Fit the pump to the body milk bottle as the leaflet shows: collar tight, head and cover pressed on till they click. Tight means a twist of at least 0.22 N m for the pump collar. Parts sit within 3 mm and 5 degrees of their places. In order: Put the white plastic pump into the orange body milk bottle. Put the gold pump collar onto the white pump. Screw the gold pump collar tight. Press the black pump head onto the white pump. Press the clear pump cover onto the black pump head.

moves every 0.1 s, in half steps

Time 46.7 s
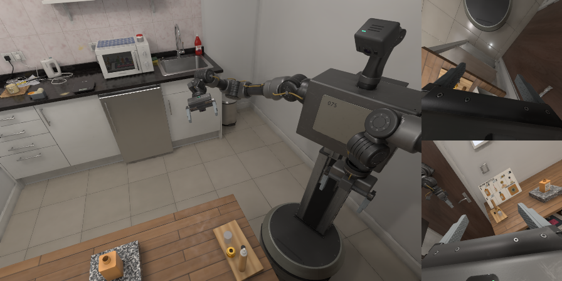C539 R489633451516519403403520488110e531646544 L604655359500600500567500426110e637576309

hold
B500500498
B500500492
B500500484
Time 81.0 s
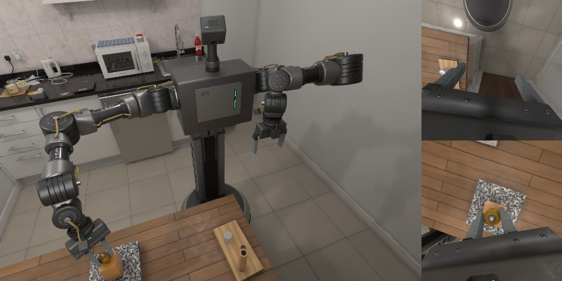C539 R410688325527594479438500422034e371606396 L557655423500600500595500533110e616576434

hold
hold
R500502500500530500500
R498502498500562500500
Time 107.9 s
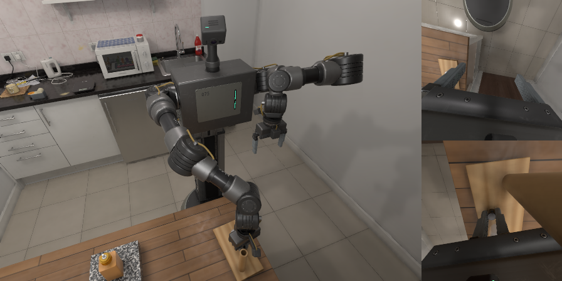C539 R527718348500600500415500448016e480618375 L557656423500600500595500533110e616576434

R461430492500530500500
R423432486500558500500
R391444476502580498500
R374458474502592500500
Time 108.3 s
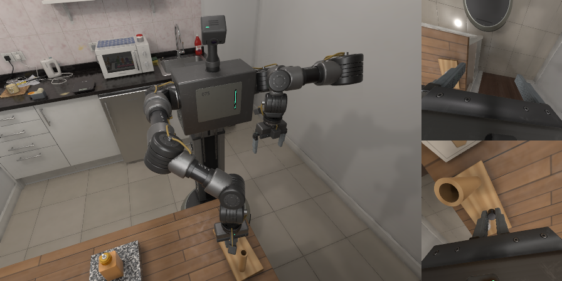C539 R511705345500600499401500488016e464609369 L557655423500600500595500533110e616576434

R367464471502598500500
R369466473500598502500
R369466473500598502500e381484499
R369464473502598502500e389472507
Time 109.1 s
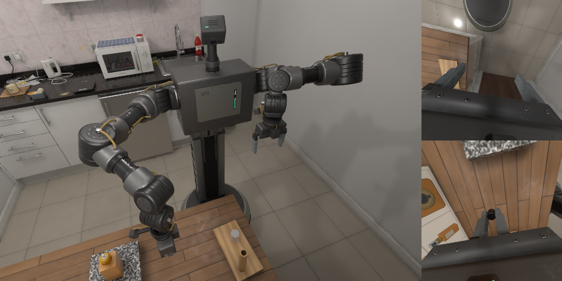C539 R458691333501600500470500596016e416601370 L557655423500600500595500533110e616576434

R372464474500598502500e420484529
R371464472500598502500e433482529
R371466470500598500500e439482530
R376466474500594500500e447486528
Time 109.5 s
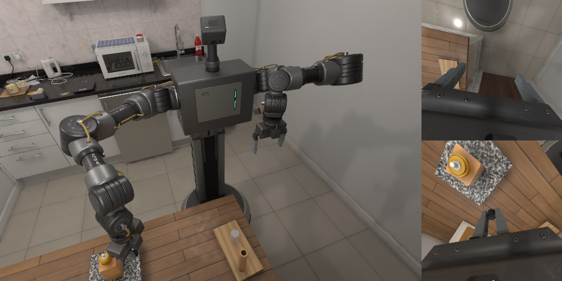C539 R432684327500600500538500592016e401597376 L557655423500600500595500533110e616576434

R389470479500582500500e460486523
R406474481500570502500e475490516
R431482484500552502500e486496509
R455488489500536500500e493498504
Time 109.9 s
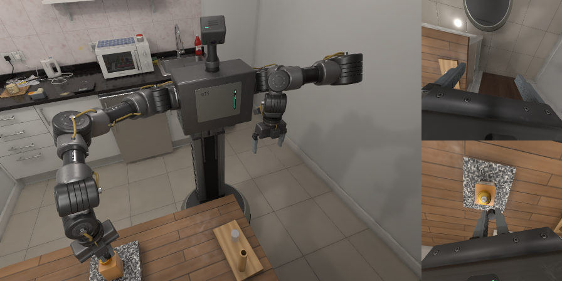C539 R414679324500600500575500566016e395596380 L557655423500600500595500533110e616576434

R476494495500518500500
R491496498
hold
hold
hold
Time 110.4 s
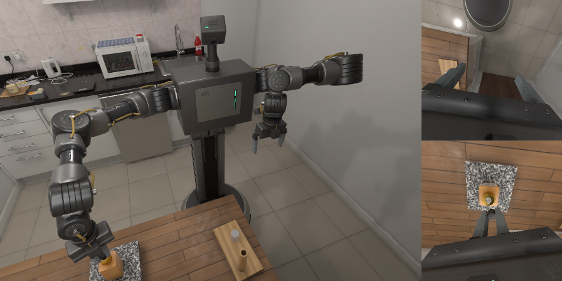C539 R412678323500600500578500562016e394595380 L557655423500600500595500533110e616576434

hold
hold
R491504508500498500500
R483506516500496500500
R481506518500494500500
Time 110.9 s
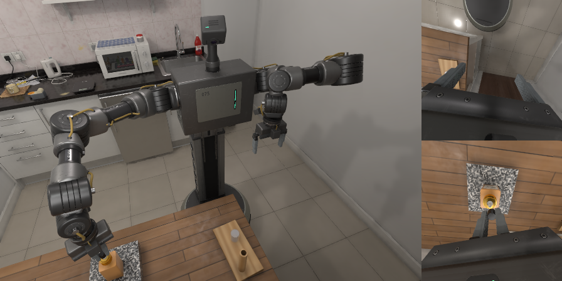C539 R410679325500600500577500564016e392596381 L557655423500600500595500533110e616576434

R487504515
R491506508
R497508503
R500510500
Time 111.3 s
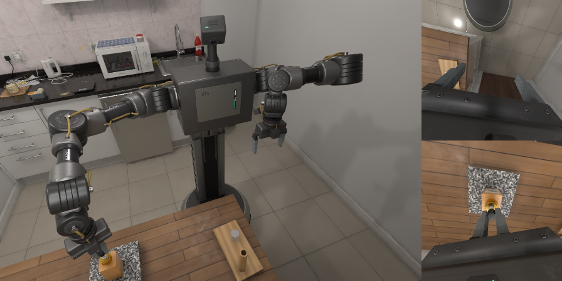C539 R409680326500600500576500565016e390596382 L557655423500600500595500533110e616576434

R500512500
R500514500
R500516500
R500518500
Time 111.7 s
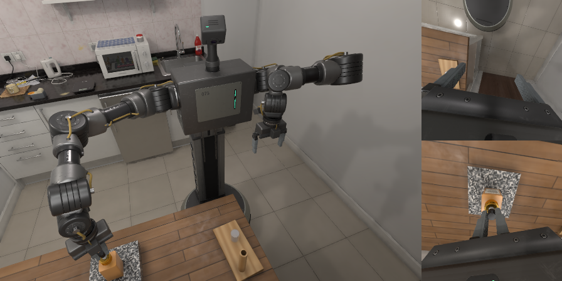C539 R409682326500600500576500565016e390598382 L557655423500600500595500533110e616576434

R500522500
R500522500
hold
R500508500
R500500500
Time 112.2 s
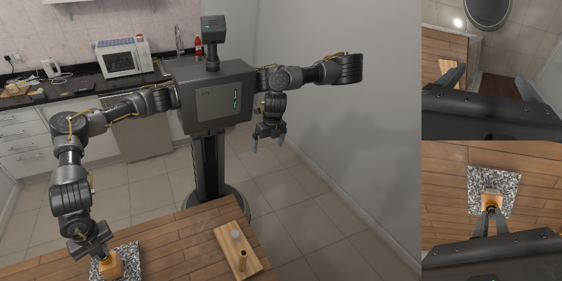C539 R409683327500600500576500565016e390598382 L557655423500600500595500533110e616576434

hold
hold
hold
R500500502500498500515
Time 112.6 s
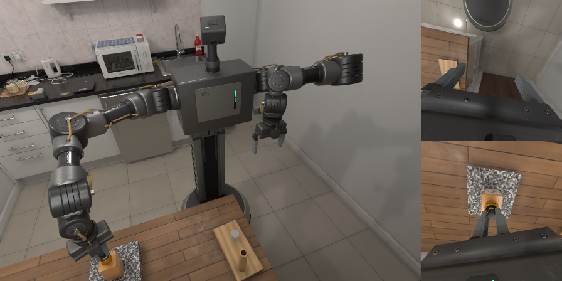C539 R409683326500600500576500565016e390598382 L557655423500600500595500533110e616576434

R500500500500498500506
R500500500500500500500
hold
hold
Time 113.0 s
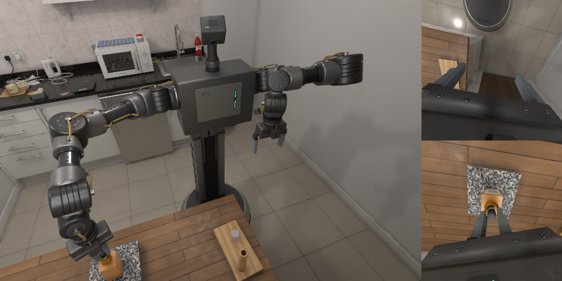C539 R409683326500600500576500565023e390598382 L557655423500600500595500533110e616576434

hold
R500494500500500500527
R500474500
R504448501500498500500
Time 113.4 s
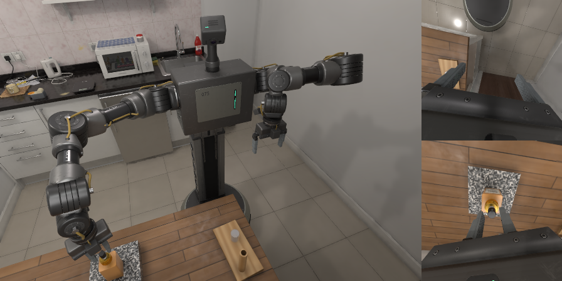C539 R408682326500600500576500565034e390597382 L557655423500600500595500533110e616576434

R522424508500484500500e510448508
R544420515500466500500e516436509
R577458524500440500500e522454499
R603508533500418502500
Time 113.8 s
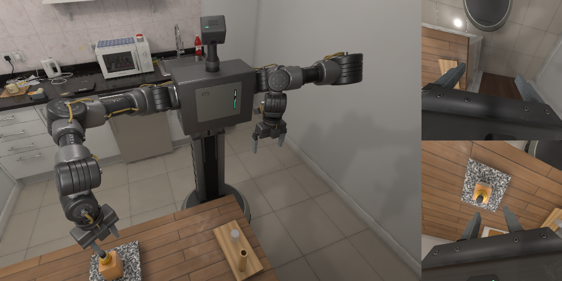C539 R420669330500600500553500585049e392587384 L557655423500600500595500533110e616576434

R618542536500406502500
R620550536500404500500
R621550538502404498500
R621548539502406498500
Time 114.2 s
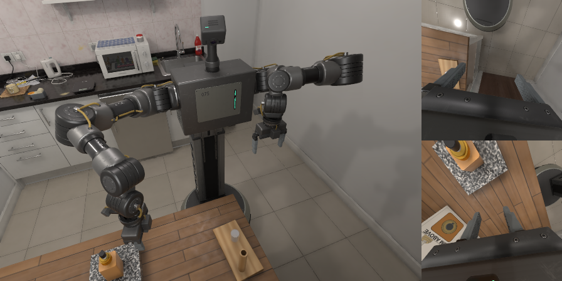C539 R444679338500600500488500599049e401588378 L556655423500600500595500533110e616576434

R619546538500406500500
R619546538500406500500
R621548538500404500500
R618548536496406501500e601508474
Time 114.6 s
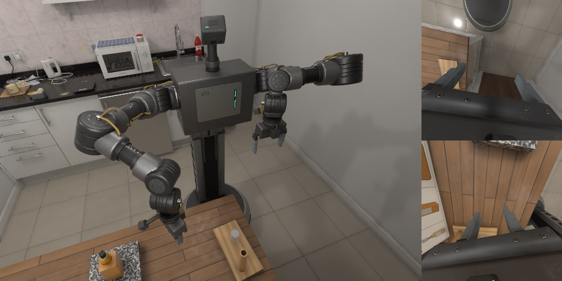C539 R468689345499600500428499570049e418591372 L557655423500600500595500533110e616576434

R616546534491408504500
R615544532483408508500
R613542529473412508500
R612542525464414506500e599530493
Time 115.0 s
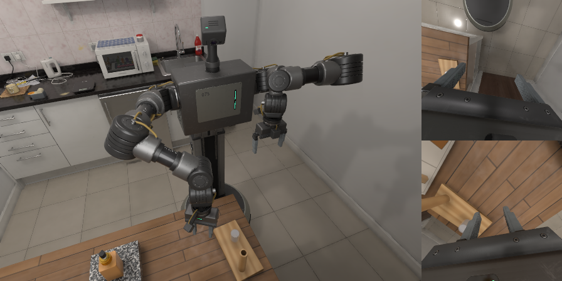C539 R491698352498599484401500513049e440593368 L557655423500600500595500533110e616576434

R609540522457416499500e576550494
R607538522452418494500e558554496
R600532519454426487500
R592526519460436484500
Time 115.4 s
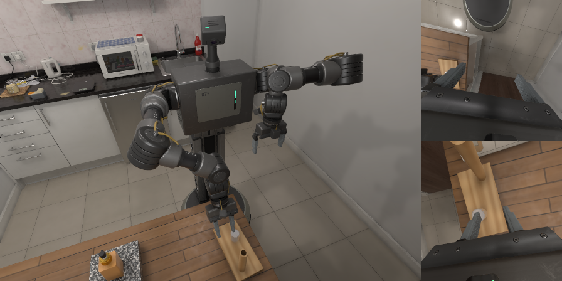C539 R513705356518589459409500459049e454603368 L557655423500600500595500533110e616576434

R568518514470452484500
R545512509479468486500e487538495
R519504502490484492500e478528494
Re487514495
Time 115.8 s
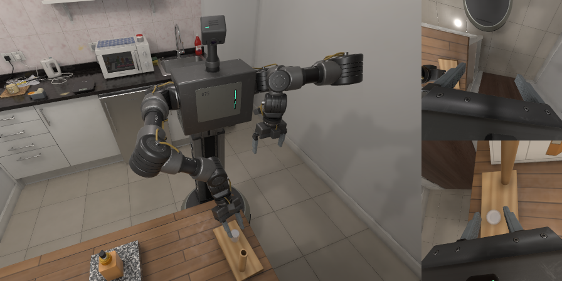C539 R521707358533582454419500441049e454610367 L557656423500600500595500533110e616576434

R500500500
hold
hold
hold
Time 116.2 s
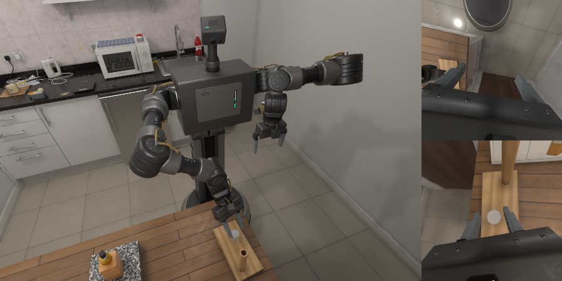C539 R521707358534582454419500441049e453611367 L557655423500600500595500533110e616576434

hold
R498518498
R500536498
R500542500
